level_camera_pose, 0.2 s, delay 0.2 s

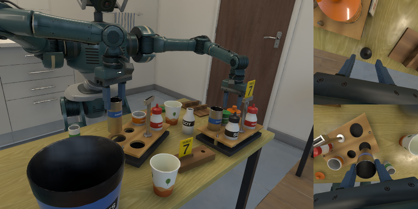R -122 265 650, -1 100 1, -62 0 -78, 47. L 368 373 943, 1 100 0, -71 1 70, 52. Base. Camera 1155, 2 37 93, 100 -5 0
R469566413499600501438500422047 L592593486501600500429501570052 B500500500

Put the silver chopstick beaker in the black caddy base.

R473568410500600500444500417041
